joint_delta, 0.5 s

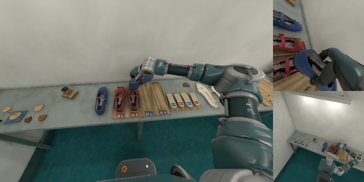R joints 89 41 -96 104 57 -53 27, 603 -57 169, 20 -17 -97, 74 67 3, 60, tips 15 3 125, 24 78 125, 6 80 125, -10 43 56, -22 42 50. Torso joints 682. Base. Head -5 50. Camera 131 -10 619, 64 -5 -77, -9 -100 0

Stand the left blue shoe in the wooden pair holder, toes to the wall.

R505599485549665605177485t502543493i498479495m499480494r500500500l500500500 B500500500 E500500
